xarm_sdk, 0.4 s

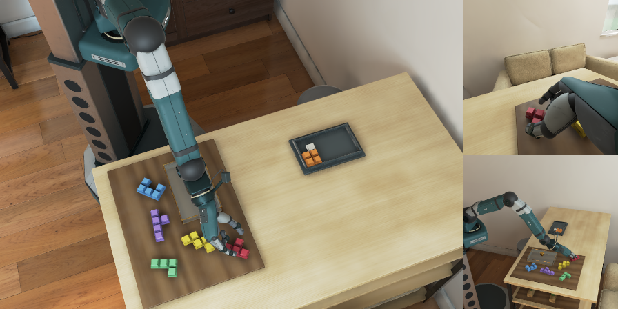R 596 -483 47, 73 1 -68, 2 -100 0, 32, tips 15 14 124, 15 79 126, 7 43 74. Base. Camera 788 -967 1372, -19 48 -86, 94 34 -2
arm.set_servo_cartesian([596.0, -482.7, 47.0, 179.7, -47.2, 1.1])
arm.set_gripper_position(281)
arm.move_thumb(14.6, 14.4, 124.5)
arm.move_index(14.8, 78.7, 125.8)
arm.move_middle(6.5, 43.5, 74.0)
base.move(0.0, 0.0, 0.0)

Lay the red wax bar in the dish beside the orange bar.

arm.set_servo_cartesian([596.0, -482.8, 31.3, 179.8, -47.3, 1.2])
arm.set_gripper_position(278)
arm.move_thumb(14.8, 14.1, 123.9)
arm.move_index(14.6, 79.0, 125.3)
arm.move_middle(6.5, 43.4, 74.1)
base.move(0.2, 0.0, 0.0)
